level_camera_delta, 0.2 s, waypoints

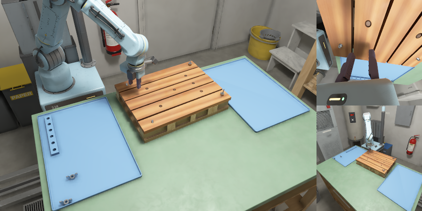R -85 697 850, 1 100 0, 80 0 -60, 35. Base. Camera 821, 0 69 72, 100 0 0

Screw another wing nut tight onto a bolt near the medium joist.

R479500450500489500500 B500500500
